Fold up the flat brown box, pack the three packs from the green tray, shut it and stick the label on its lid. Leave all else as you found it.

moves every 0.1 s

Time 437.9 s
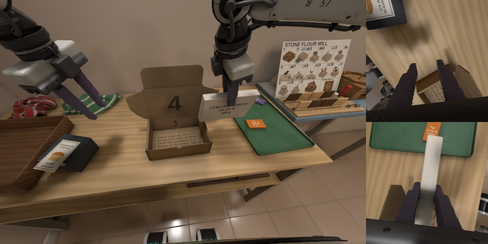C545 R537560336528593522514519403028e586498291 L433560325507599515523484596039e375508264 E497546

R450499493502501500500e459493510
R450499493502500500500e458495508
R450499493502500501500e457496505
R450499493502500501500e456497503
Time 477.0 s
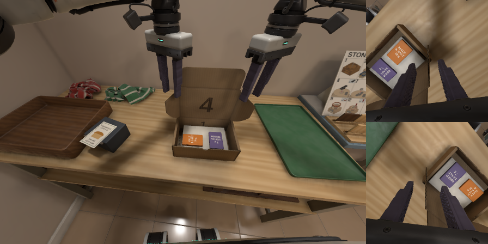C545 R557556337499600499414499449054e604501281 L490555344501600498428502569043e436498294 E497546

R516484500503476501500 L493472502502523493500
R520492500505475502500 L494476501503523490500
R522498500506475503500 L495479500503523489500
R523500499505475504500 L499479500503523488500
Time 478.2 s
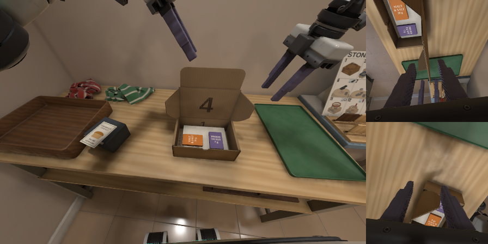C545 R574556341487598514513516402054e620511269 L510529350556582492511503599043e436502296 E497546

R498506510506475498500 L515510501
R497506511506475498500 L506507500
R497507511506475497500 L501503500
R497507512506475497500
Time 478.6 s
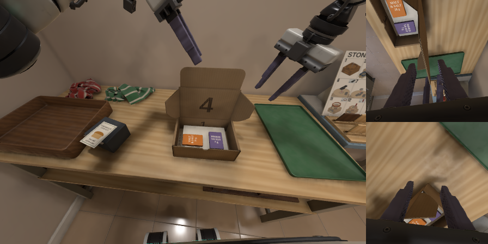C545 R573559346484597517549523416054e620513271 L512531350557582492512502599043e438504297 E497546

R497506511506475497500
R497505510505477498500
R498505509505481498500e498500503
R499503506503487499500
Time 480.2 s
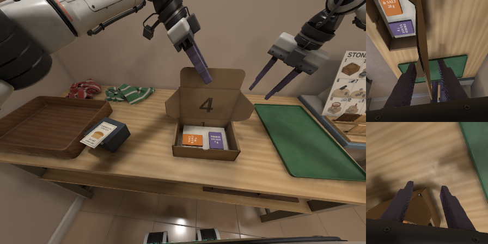C545 R572562350482596519576526441054e619515273 L522546348557582493511502599043e436510299 E497546

hold
L501501500
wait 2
L500500500500500500460
L500500500500500500460
L500499500500500500460
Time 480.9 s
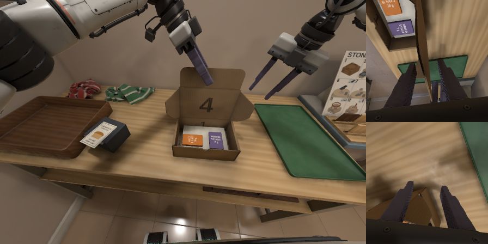C545 R572562350482596519576526441054e619515273 L523547348557582493511501599034e436510299 E497546

L500499500500500500466
hold
L500500500
hold
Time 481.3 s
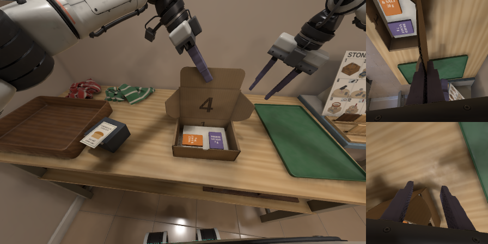C545 R572562350482596519576526441054e619515273 L523547348557582493511501599002e436510299 E497546

hold
Le499496498
Le500490496
Le501486495
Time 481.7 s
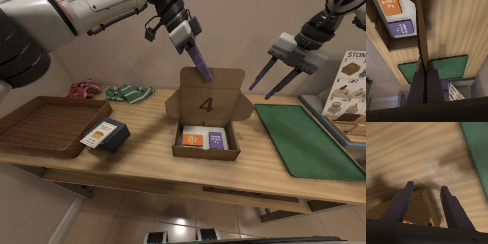C545 R572562350482596519576526441054e619515273 L523546348557582493511501599002e436508298 E497546

Le502484494
Le503484494
Le504484493
Le506484493
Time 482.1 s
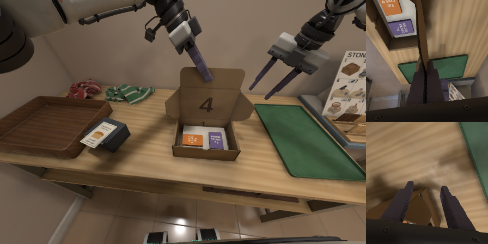C545 R572562350482596519576526441054e619515273 L523547348557582493511501599002e437501296 E497546

Le507485493
Le508486492
L500501500504500500500
L499501499508500500500
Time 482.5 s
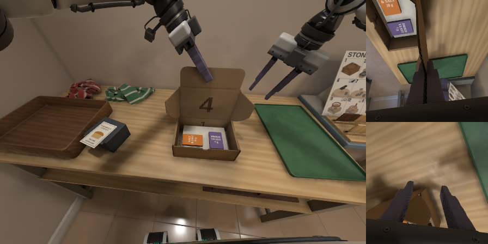C545 R572562350482596519576526441054e618515273 L523546348558582494511499599002e438495293 E497546

L499502497514500500500
L499503496520500499500
L499503494524500499500e474471475
L499504495525499499500
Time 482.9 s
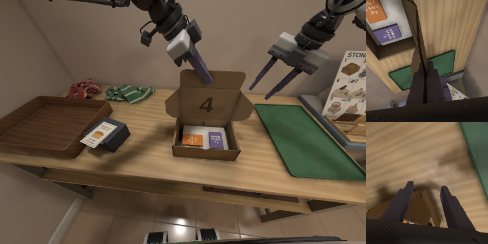C545 R572561350482596519576526441054e619515273 L523547346560578516510472595002e427486285 E497546

L499505497526499499500
L500506499526500499500
L500506499526500499500
L501507499525500499500
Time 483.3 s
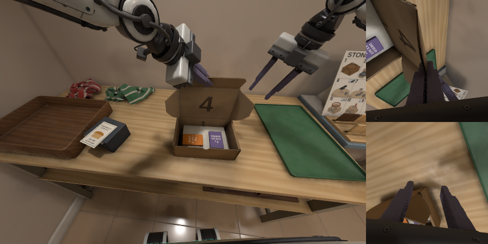C545 R572561350482596519576526441054e619515273 L522548345563563546508437577002e427473273 E497546

L502508501524501499500e552477473
L502508506524501499500e539494493
L502509511524500499500e521510515
L501510513524500499500e508521530
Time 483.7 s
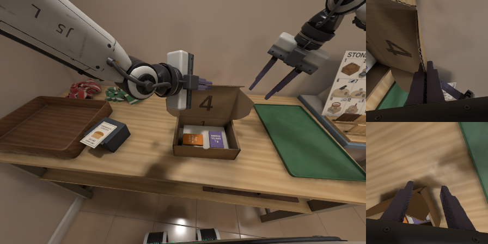C545 R572562350482596519576526441054e618515273 L523551346565539565505412547002e443469267 E497546

L502512515525500498500e501532540
L502514517525500498500e495543547
R500500501 L503515518522500499500e491549546
L503515518518500499500e489549540
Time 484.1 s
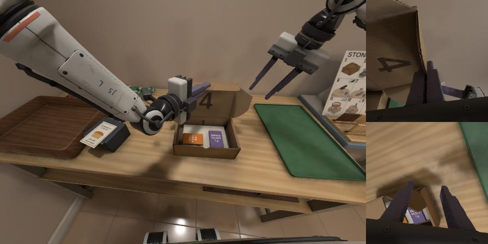C545 R572561350482596519576526441054e619515273 L523555353566508575501401510002e443485286 E497546

L502513513513500499500e493538527
L502510508507500500500e496524514
L501508504
L501506501
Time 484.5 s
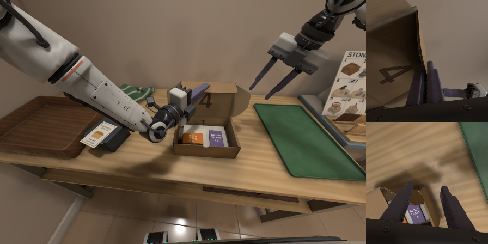C545 R572561350482596519576526441054e619515273 L523557357566496575499400495002e440497293 E497546

L501503496495500501500e491497499
L500499490490500501500e481492495
L499495482485500501500e472484489
L499492475481500502500e467480484
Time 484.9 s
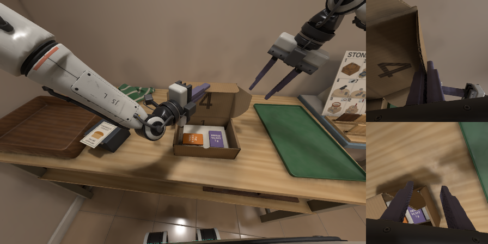C545 R572561350482596519576526441054e618515273 L523555352566506575501400507002e433492291 E497546

L498492471480500502500e470478480
L498494470482501501500e481476478
L499497477487501501500e491480482
L500498485492501501500
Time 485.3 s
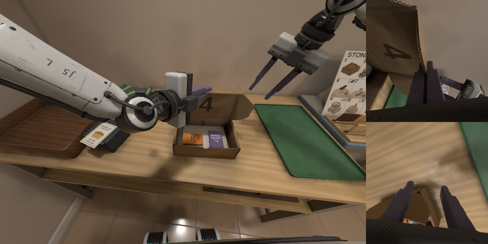C545 R572562350482596519576526441054e618515273 L522552341565527571503405532002e424482282 E497546

L500499493496501500500
L501500498
hold
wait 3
R500499500e499501500 L501499499e498501497
